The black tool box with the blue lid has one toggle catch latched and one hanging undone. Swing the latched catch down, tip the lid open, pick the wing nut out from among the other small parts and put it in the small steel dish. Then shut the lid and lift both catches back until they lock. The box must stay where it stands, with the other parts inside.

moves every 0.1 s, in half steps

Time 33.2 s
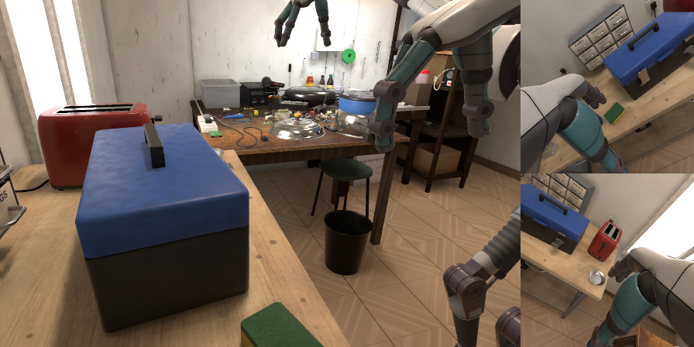C523 R533501502501600500403501475119t521486652i530630654m506630655e640454591 L549522340499600499597501525119t522514652i530370654m506370654e641549301

hold
Ri499500500m500498500
Ri497500500m500476498
Ri494500500m501446482
Ri493500499m502432454
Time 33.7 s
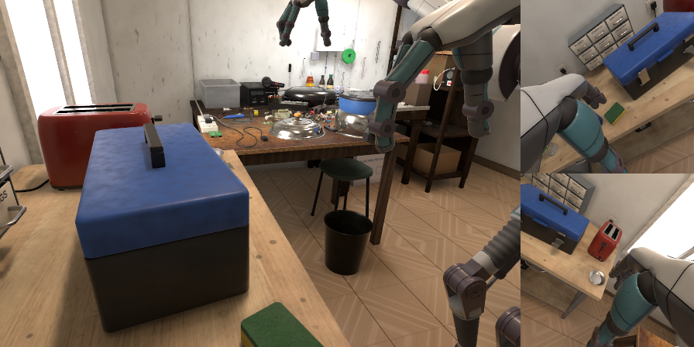C523 R533501502501600500403501475103t521486652i526629653m506591646e640454591 L549522340499600499597501525119t522514652i530370654m506370654e641549301

Rm502450448
Rm502477461
hold
Rm501498492
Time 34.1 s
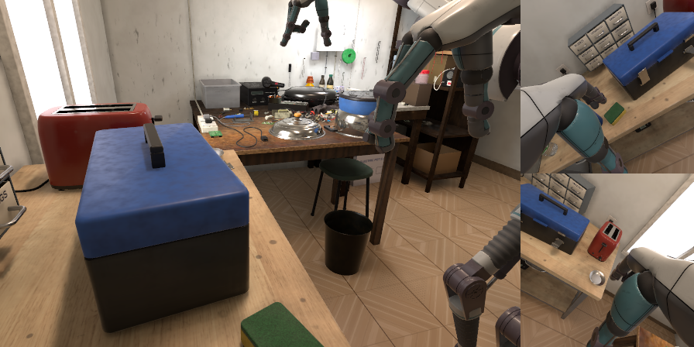C523 R533501502501600500403501475083t521486652i522625654m508555598e640454591 L549522340499600499597501525119t522514652i530370654m506370654e641549301

Ri499499500m500500494
R506518511498500508500t500503501i499496500 L488506512498494504500e500490496
R517546530496500518500t500507501i499493500m500500498 L467516533494484508500e497472492
R524566544493500525500t500510501i500493499 L455522545493480510500e493462492
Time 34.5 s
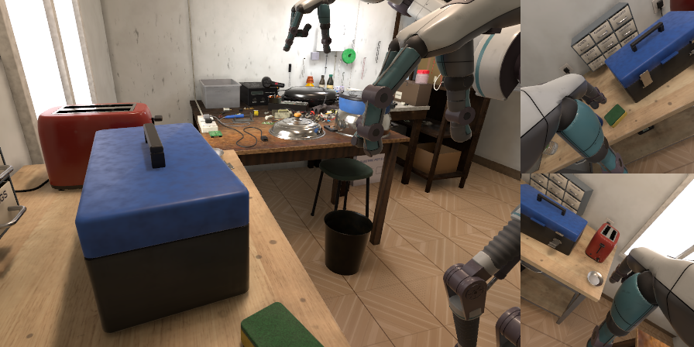C523 R535506506493600499403493475075t522491653i521618656m508555593e642461596 L545525344496600497595504532119t522514652i530370654m506370654e641546300

R517554539493500521500t500511501i500493499 L463516542493484510500e491466496
R511538523496500514500t500510500i500493499 L474514528497490507500e495478497
R507524510498500508500t500511500i500492500 L481512513497492505500e494482499
R509522504498500508500t500511500i500490497 L484512506500492504500e493486501
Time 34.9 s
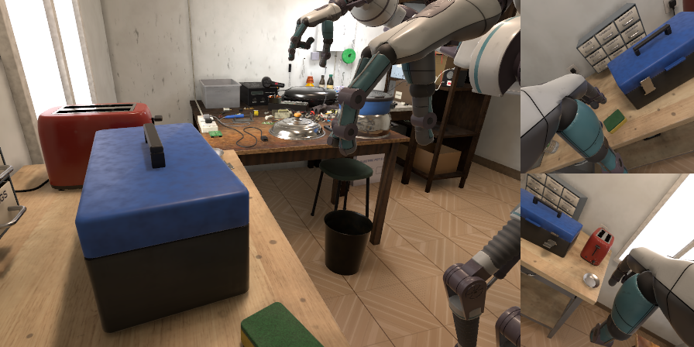C523 R536514510483598495405482475056t522504653i521608655m509554593e646483605 L539528349493600494592509539119t522514652i530370654m506370654e639541299

R509524513498500508500t500510499i501489491 L485510513497492505500e491494505
R509524519498500510500t500510494i502489486 L484504521497494505500
R507526519498500508500t502511487i503491484 L483506523497494505500
R506528511498500508500t502511482i502491489 L481510518498492504500
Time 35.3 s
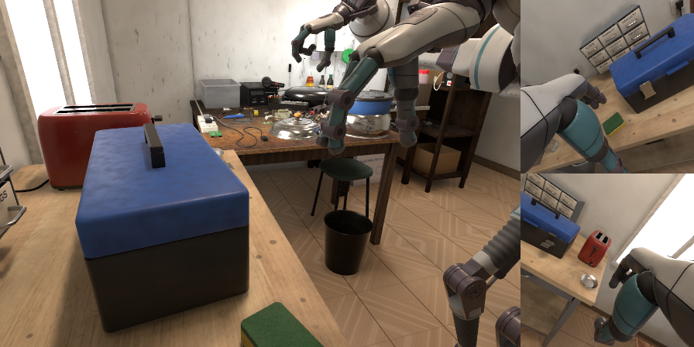C523 R538519513476597493406476475035t523519645i524593638m509554593e643510608 L536529353489599492589513543119t522514652i530370654m506370654e637540301

R506530511499500511500t502507485i502491494 L480514515496490505500
R507536514499500513500t500507492i501490499 L476514518496490505500
R506540520499500513500t500508497i501495500 L475514526495490506500
R507538523499500513500t500510499i501495500 L474512528497488507500
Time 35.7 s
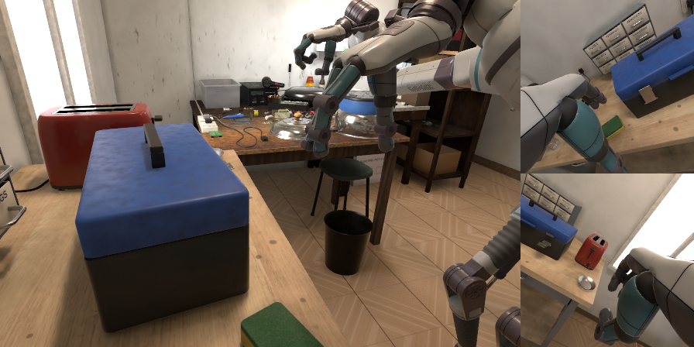C523 R539525516468594491409467475020t524528634i526583635m509554593e640543603 L531531357487598488585517549119t522514652i530370654m506370654e632541305

R504538520499500513500i500497500 L475516526497488507500
R482528496t500502500i500497500 L466520531494484508500
R451516468501498498500t500501500 L456526543493480510500
R434506456503498495500t500501500e455402517 L449526547492480512500e452502551
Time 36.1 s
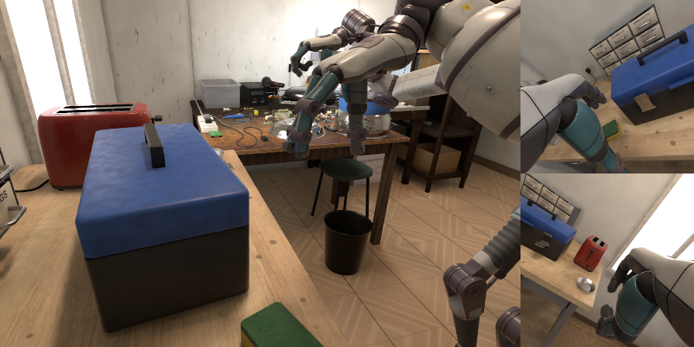C523 R533530514465593490410464475014t524533633i526580635m509554593e641551601 L524535364482597484577524559119t522514652i530370654m506370654e625543313

R443502462503498495500t500503500 L458524538493484510500e464500540
R459498470502498496500t500501499i500498499m500500499 L470518528494486508500
R467494476499498497500t501500500i500499500m499500500 L477512525495488506500
R467496476499498497500t500500499m499500500e445528466 L477512525495490506500
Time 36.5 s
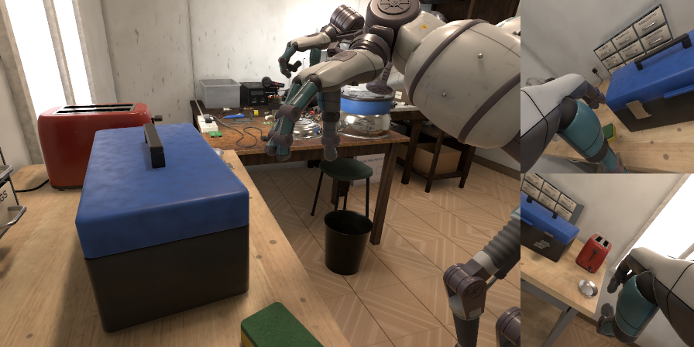C523 R525530508469595492409468473012t524535633i526579635m508554593e632537601 L517539369479595478570530565119t522514652i530370654m506370654e618543320

R460498473500498496500t500503499i500498499m500500499e431558448 L473516525495490506500
R447498462501498494500t500502500i500501500m501500500e412566428 L463526527497486507500
R436496453502498492500i500501500e403550420 L457534531496484509500
R427496444504496491500t500500501m500500501e397530413 L459544527494486508500
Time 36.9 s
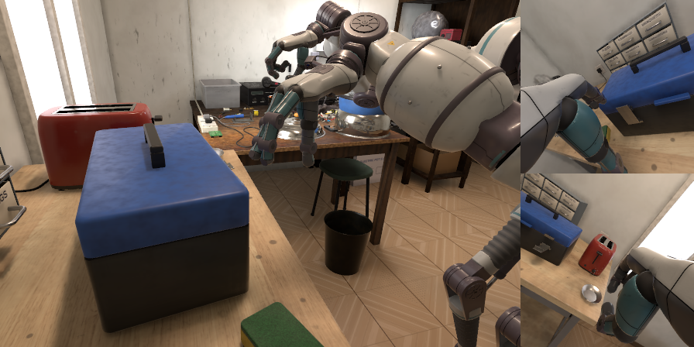C523 R514530500474596492408473472010t524537633i526580635m509554592e615549588 L510544375477593473562536570119t522514652i530370654m506370654e613544328

R419494438504496491500 L465554510
R412492433505496489500 L475550497
R409492429505496489500 L487530494
R409492429504498491500
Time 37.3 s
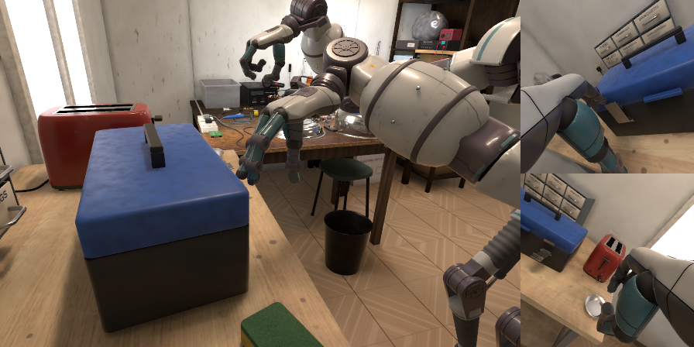C523 R499529489482598494407481468010t524537633i526580635m508554593e594550568 L505552375476593471560537571119t522514652i530370654m506370654e611548332

R409494434504498491500 L502500501
R409496434504496491500
R407496435504496491500
R408496433505498489500
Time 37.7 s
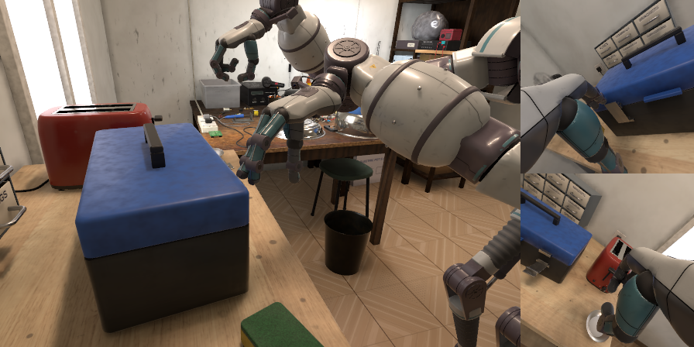C523 R478528474491600497407490465010t524537633i526580635m508554593e579544547 L505552375476593471560538571119t522514652i530370654m506370654e612548332

R408496433505498489500
R408496433504496491500
R408496433503496493500
R426496446503498495500
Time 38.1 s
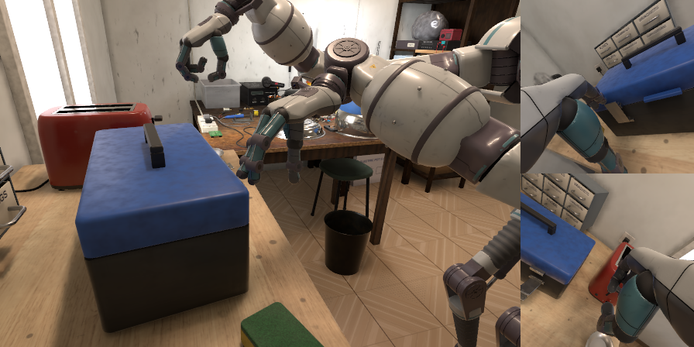C523 R461527460500600499407500462010t524537633i526580635m508554593e568533524 L505552375476593471560538571119t522514652i530370654m506370654e612548332

R458498472
R486500496
hold
hold
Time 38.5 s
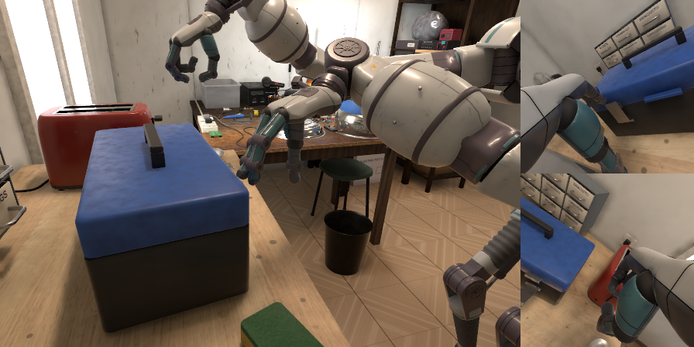C523 R458526458500600500407500462010t524537633i526580635m508554593e565529518 L505552375476593471560538571119t522514652i530370654m506370654e612548332

R499502502500500500500 L500500500
hold
L496504498
L494508499500498500500
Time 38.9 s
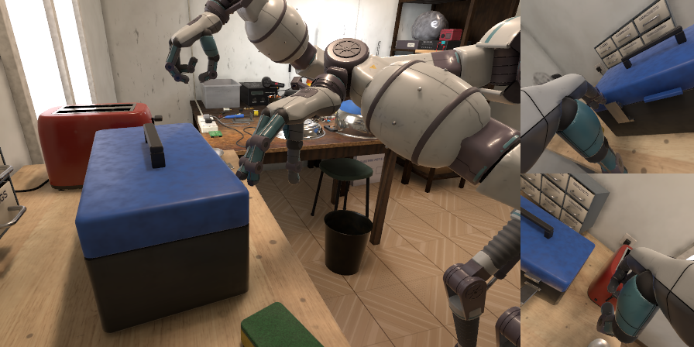C523 R457527458500600500407500462010t524537633i526580635m508554593e565529518 L505552375476593471560537571119t522514652i530370654m506370654e612548332

L493512501
L494514499
L498514499
L503514499
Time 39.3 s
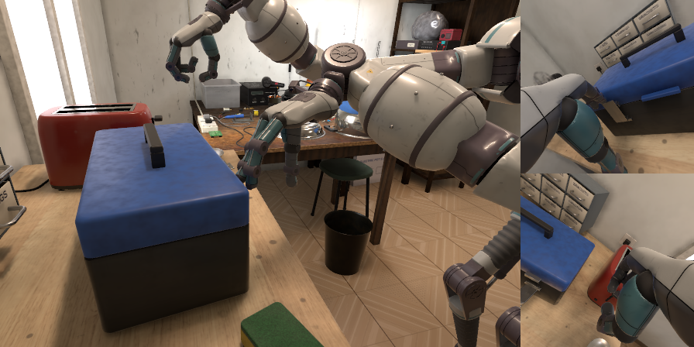C523 R458526458500600500407500462010t524537633i526580635m508554593e565529518 L504554375476592471559538571119t522514652i529370653m506370654e612549333

L506516501503500499500e505504494
L511516501503500497500
L516514503505500494500i500504502
L523512508510500489500i500506502
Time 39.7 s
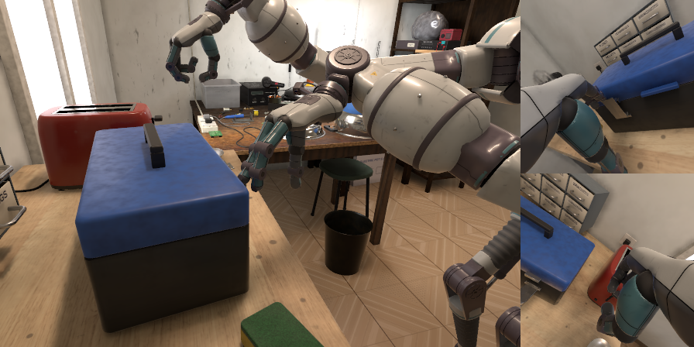C523 R458526458500600500407500462010t524537633i526580635m508554593e565529518 L507555376476593472560537571119t522514652i531365652m506370654e613550332

L528510511516500485500i499508503
L531514510519498482500i499508503
L531512510519498482500i500501500
L530514512519500482500i500498499e504510502
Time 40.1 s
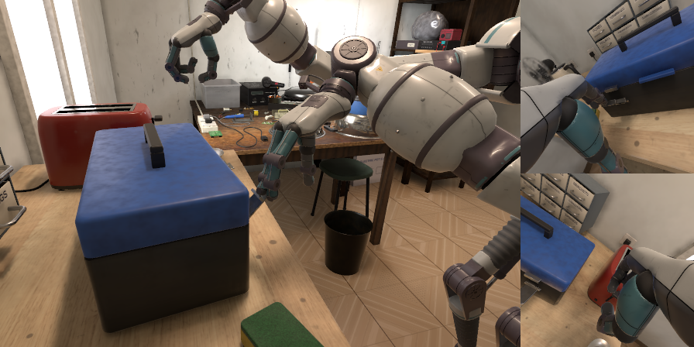C523 R457527458500600500407500462010t524537633i526580635m508554593e565529518 L513558379486598483562522575119t522514652i530375655m506370654e613553332

L525518512518500484500i500497499e505508498
L519524507518500484500i500494498e506506496
L512528503515500487500e506508496
L506526501e506508496
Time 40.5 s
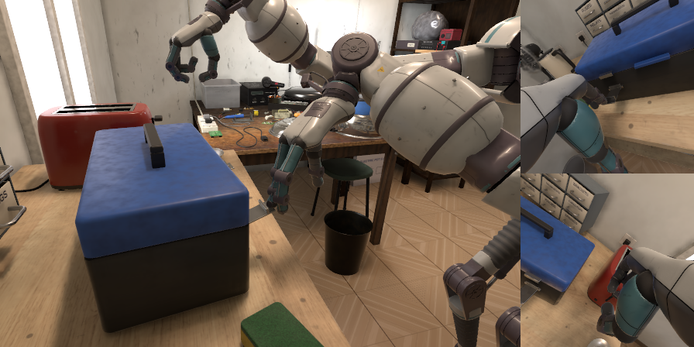C523 R457526458500600500407500462010t524537633i526580635m508554593e565529518 L517563381495600494564507577119t522514652i530373654m506370654e615554332

L504520502
L502510501
hold
Li500497499
Li500496499
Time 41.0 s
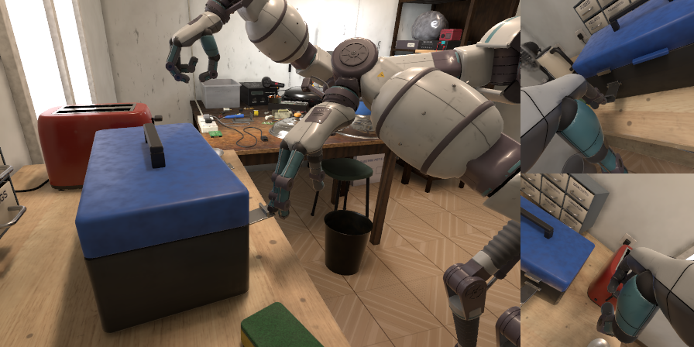C523 R458526458500600500407500462010t524537633i526580635m508554593e565529518 L518564381495600494564508577119t522514652i530372654m506370654e615556331

L497500501500500500500t500499500i501500500m500501500
L485476513492502507500t500496501i500505500m500505500
L470446530481506518500t500492501i500507501m500508500
R499500502 L463426542473510525500t500491501i500506500m500511500
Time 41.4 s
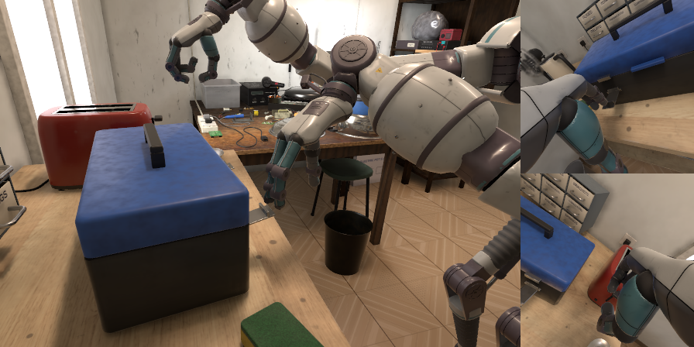C523 R457526458500600500407500462010t524537633i526580635m508554593e565529518 L516562382491599491564513576117t522511652i530375654m506373654e613553333

L460430543470510528500i500506500m500505500e469448519
L456444533470510528500t500498500i500502500m500501500
R501500498 L448460522471508529500t500494501i500504501m500501500
L440484510473508529500t500499500i500501500
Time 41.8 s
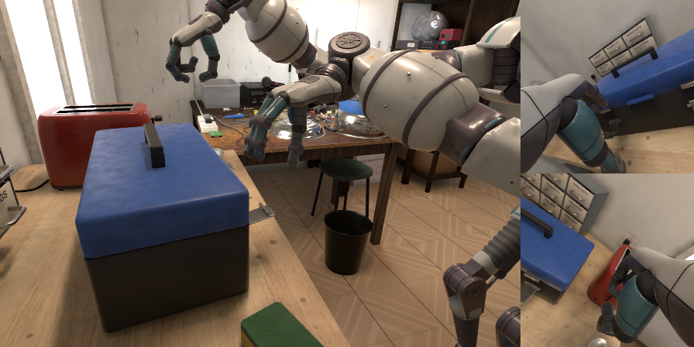C523 R458526458500600500407500462010t524537633i526580635m508554593e566529518 L505547390470590470563543564103t522503653i530381655m506379654e607544337

L433498502473508529500t500497500i500502500m500501500
L429510496473508529500t500493500i500504500m500502500e495494506
L426514494472508531500t500501500i500499500e494494508
L426516492472508531500e495500511
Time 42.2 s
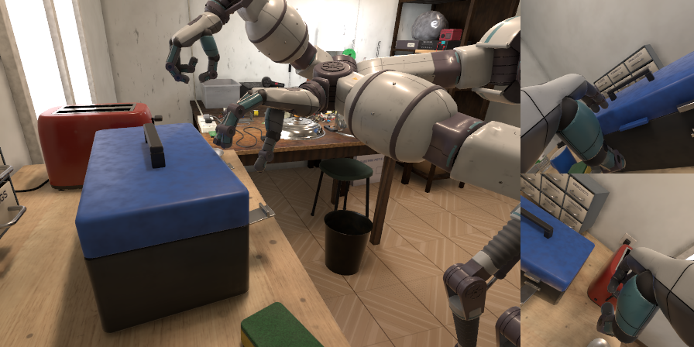C523 R457526458500600500407500462010t524537633i526580635m508554593e566529518 L490547389452575456555566551094t522497654i530385655m506382654e606542340

L428516493473508529500e492504516
L452512493482506520500
L479508497493504510500
hold
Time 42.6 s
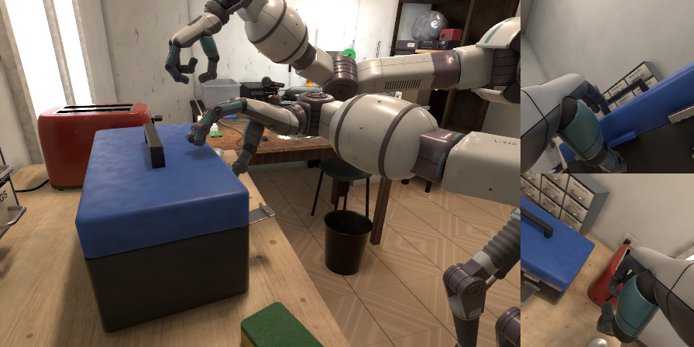C523 R457527458500600500407500462010t524537633i526580635m508554593e565529518 L480549388440562448547579540100t522502653i530382655m506382654e604542342

hold
L501500498
hold
hold
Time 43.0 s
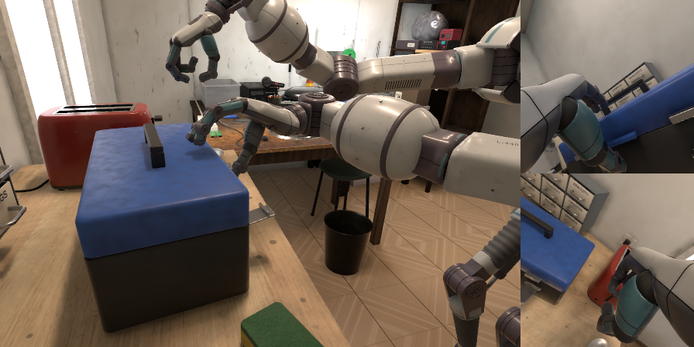C523 R457526458500600500407500462010t524537633i526580635m508554593e565529518 L480549388440562449547579540100t522502653i530382655m506382654e605542342

L498502499
hold
hold
hold
L486504496m500501500
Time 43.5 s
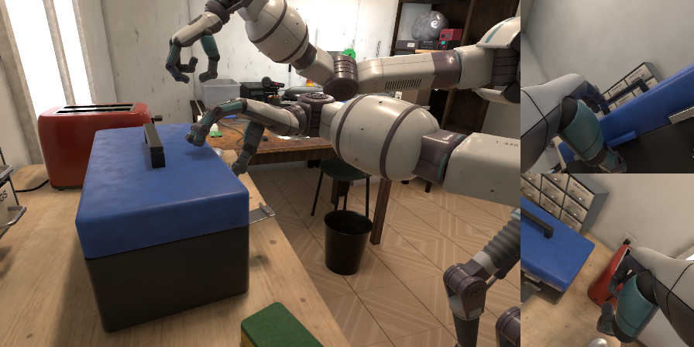C523 R457526458500600500407500462010t524537633i526580635m508554593e565529518 L480549388440562449547579540100t522502653i530382655m506382654e605542342

L474506490t500496500i500504500m500505500
L472506489t500493500i500507500m500508500
L479504493t500490500i500510500m500511500
L491496496t500490500i500511500m500511500
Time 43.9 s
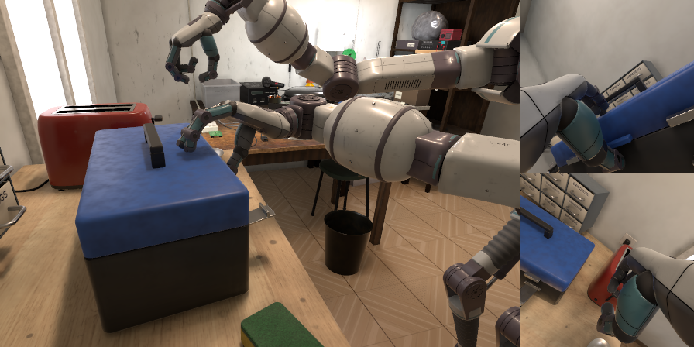C523 R457527458500600500407500462010t524537633i526580635m508554593e565529518 L475550386440562449547579540086t522496654i529389655m506390654e604543344

L496488498t500502500i500511500m500505500
L499476497i500504500m500505500
L496466498i500504500m500504500e499478493
L495448497500502500500t501494500i500499500m500501500e494466493
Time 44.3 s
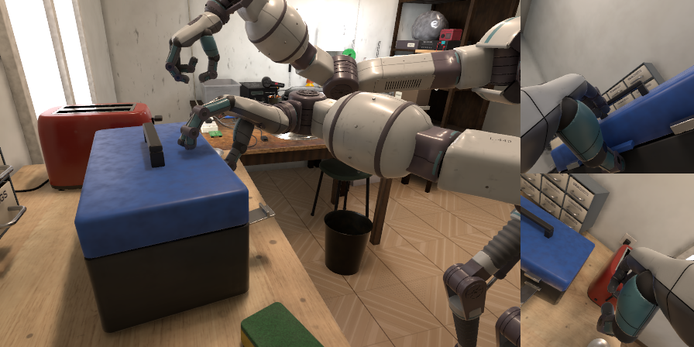C523 R457526458500600500407500462010t524537633i526580635m508554593e565529518 L474547386440562449547579540082t521500653i529398655m506397654e603541344

L489432495500506500500t501491501i500501500e496462489
L476420491503516497500t501490501m500499500e501458478
L463416485504524495500e505454469
L447414477505530494500e505448469
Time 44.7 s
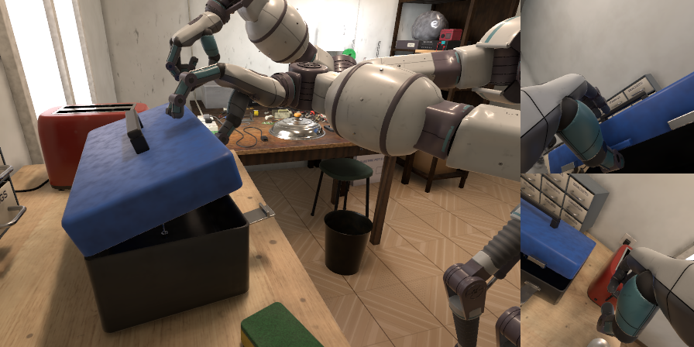C523 R458526458500600500407500462010t524537633i526580635m508554593e565529518 L470531385437563455552577536077t521495654i529398655m506397654e603532340

L437418475506532492500t501495500i500501500m500501500e505446474
L424422474509534491500e500446487
L417434475507536490500t500495500i500502500m500502500e494448499
L407450472507534490500t500495500i500503500m500502500e488450516
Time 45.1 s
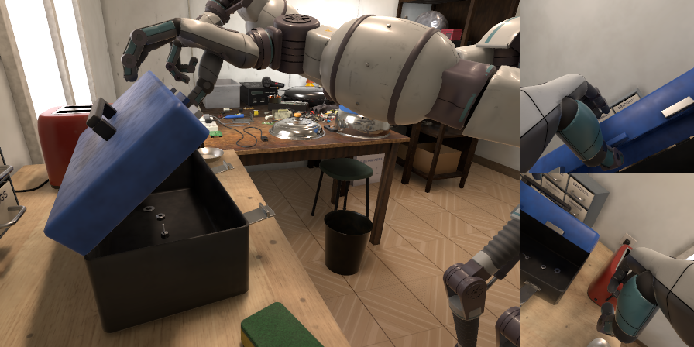C523 R458526458500600500407500462010t524537633i526580635m508554593e565529518 L457518381434569470563573528074t522493653i529399655m506398654e602521338

L402468470506532487500m500503500e481452537
L403486471506532487500t500496500i500503500m500503500e476456551
L411496474505530489500t500496500i500503500m500503500e472460566
L429502478503524493500t500496500i500503500m500503500e475464568
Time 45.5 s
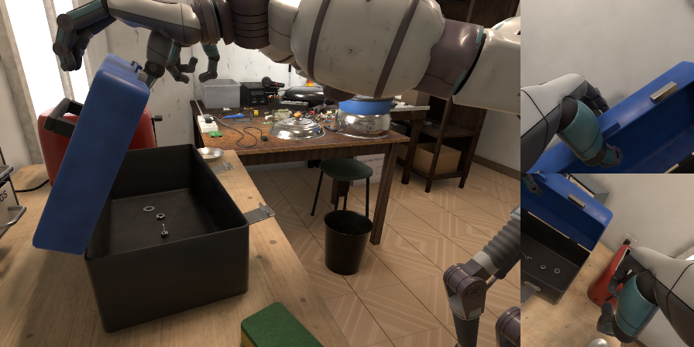C523 R457526458500600500407500462010t524537633i526580635m508554593e566529518 L438513376437576486575565515066t522488653i529402655m506401655e597511349

L448504485503518497500t500496500i500497500m500498500e477472564
L463504489503512499500e483476556
L473502492501510498500t500499500e486484555
L485502495e492490536
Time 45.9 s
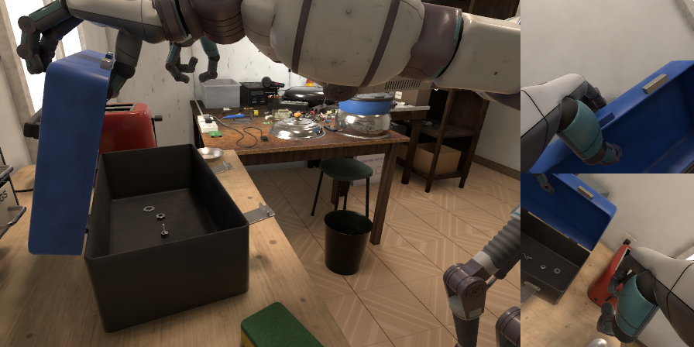C523 R458527458500600500407500462010t524537633i526580635m508554593e565529518 L428514373439579495579562506064t522484653i529400655m506400655e593506361

Le498496514
hold
hold
hold
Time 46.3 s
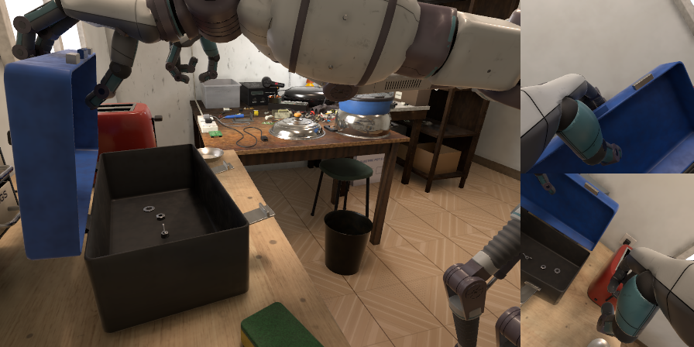C523 R457526458500600500407500462010t524537633i526580635m508554593e565529518 L427514373439579496579562506065t522484654i529399655m506400655e593505363

Li501501500
hold
L500500500
hold
Li500501499
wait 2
R487526465
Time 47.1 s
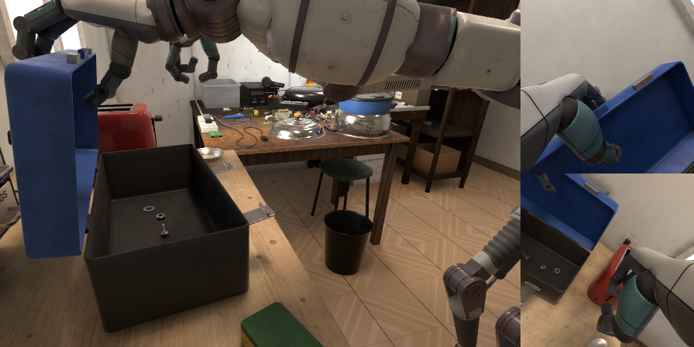C523 R457527458500600500407500462010t524537633i526580635m508554593e565529518 L427514373439579495579562506064t522484653i530400654m506400655e593505363

R477552432
R471570410
R471568411 L499502497i499500501
R471568411e495504436
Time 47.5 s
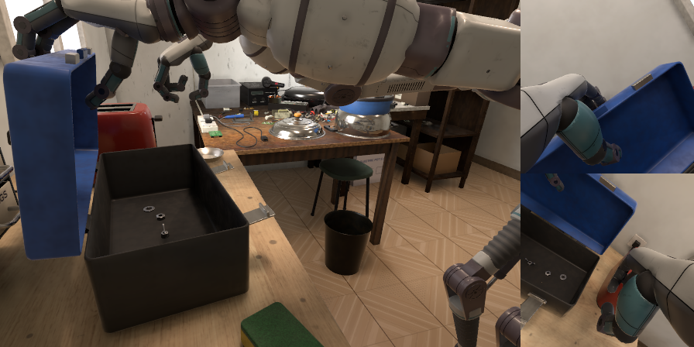C523 R453536446501600500407501462010t524537633i526580635m508554593e564531506 L427514373439579496579562506065t522484653i530399654m506400655e593505363

R472566414
R475566416 Li500502500
R478574415502502501500
R483582422
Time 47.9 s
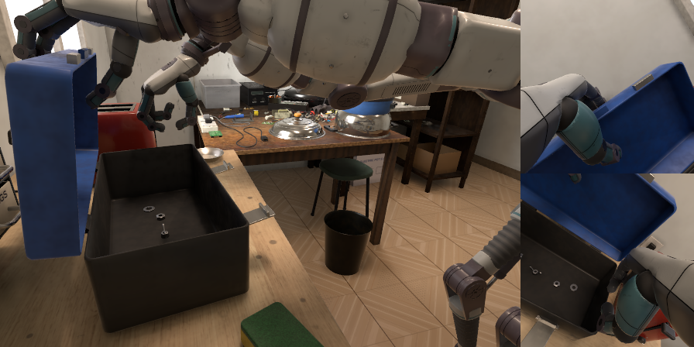C523 R448550429501600500407501462010t524537633i526580635m508554593e564531492 L427513373439579495579562506065t522484653i529399655m506400655e593505363

R492586428
R500590434
R507590433
R511580424
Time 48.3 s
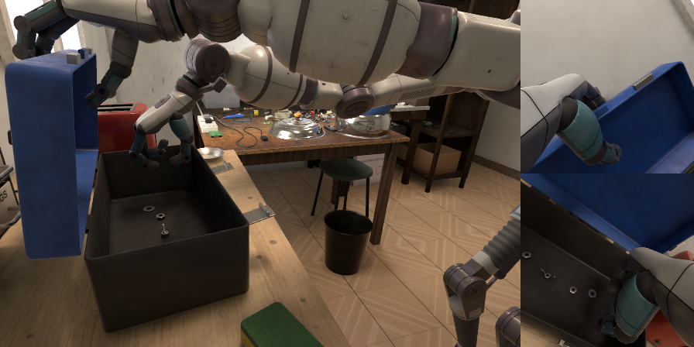C523 R447569413501600501407501463010t524537633i526580635m508554593e565536481 L427513373439579495579562506064t522484653i529400655m506400655e593505363

R514566412
R517548402 Li501501500
R519538403499500502500
R520532419 L500500500
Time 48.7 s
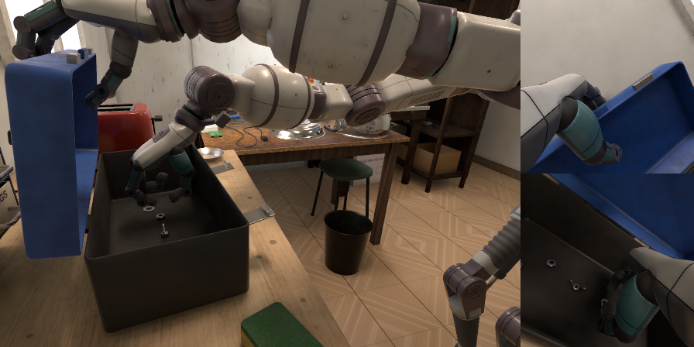C523 R449579397501600501407501463010t524537633i526580635m508554593e568537466 L427514373439579496579562506064t522484653i530400655m506400655e593505363

R519532440
R512522468
R504510486 L499500502
hold
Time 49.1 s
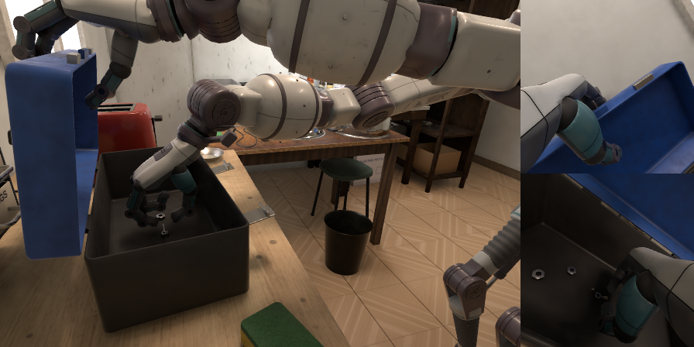C523 R452585386500600501407501463010t524537633i526580635m508554593e570538460 L427514373439579495579562506064t522484653i530400655m506400655e593505363

Li499500500
hold
L500500500
hold
hold
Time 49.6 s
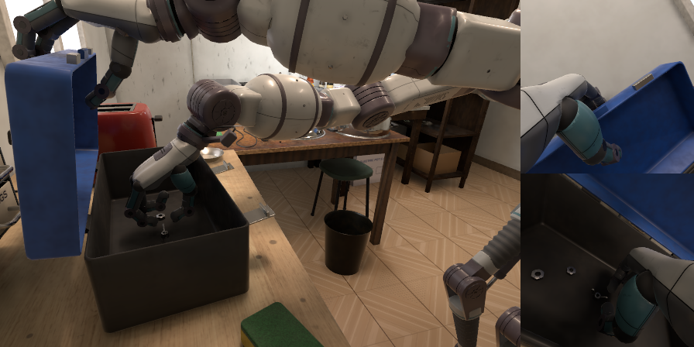C523 R452585386500600500407500463010t524537633i526580635m508554593e570538460 L427514373439579495579562506064t522484653i529400655m506400655e593505363

R499500502
hold
hold
hold
R500506496t500503500i500497500
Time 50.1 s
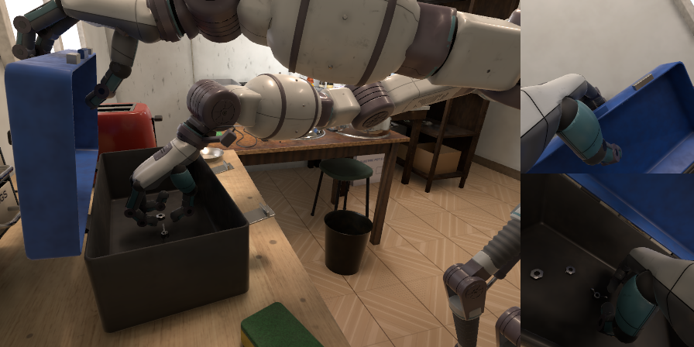C523 R452585386500600500407500463010t524537633i526580635m508554593e570538461 L427513373439579495579562506064t522484653i529400655m506400655e593505363

R498514490499498502500t500505500i501495500
R498520490
R498520495t500503500i501495500 Li501501500
R500516500t500502500i500495500
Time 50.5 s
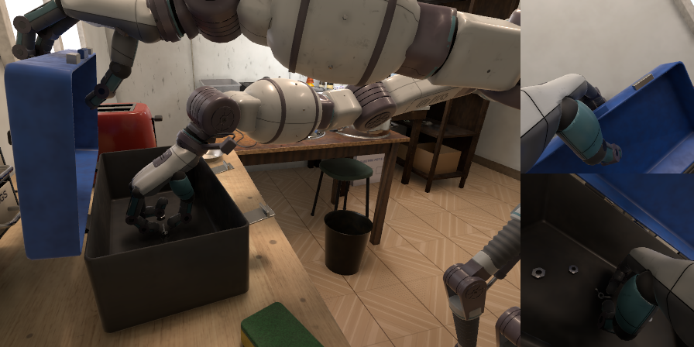C523 R451588385500600500407500462003t524541633i527575635m508554593e571538459 L427514373439579495579562506064t522484653i530400655m506400655e593505363

R500510500t500502500i500495500
Rt500503500i500495500
Rt500504500i501495500
Rt500504500i501495500
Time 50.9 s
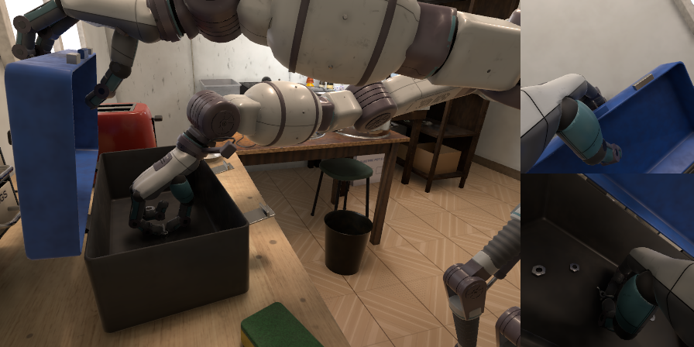C523 R451589385500600500407500462000t524543633i527570635m508554593e571539458 L427513373439579495579562506064t522484653i530400655m506400655e593505363

Rt500504500
Rt500504500i500499500
Rt500501499i500499499m500500499 Li499500500
Rt500502498i500497498m500500496
